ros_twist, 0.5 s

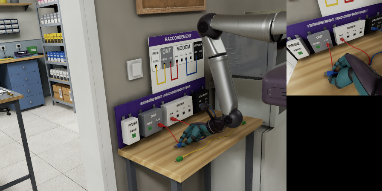R 502 69 18, 44 60 -67, 80 -60 0, 12, tips 16 28 124, 15 67 126, 6 43 74, -10 41 66, -21 39 59. Base. Camera -172 893 522, 71 -65 -26, -69 -72 -8

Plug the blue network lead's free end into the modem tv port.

twist: {linear: {x: 0.003, y: 0.003, z: -0.004}, angular: {x: 0.00, y: -0.01, z: 0.00}}
gripper: {position: 0.002}
thumb: {thumb_x: -0.001, thumb_y: 0.008, thumb_z: 0.000}
index: {index_x: 0.000, index_y: -0.005, index_z: -0.001}
middle: {middle_x: 0.000, middle_y: 0.000, middle_z: 0.000}
ring: {ring_x: 0.000, ring_y: 0.000, ring_z: 0.000}
little: {little_x: 0.000, little_y: 0.000, little_z: 0.000}
cmd_vel: {linear: {x: 0.000, y: 0.000}, angular: {z: 0.000}}
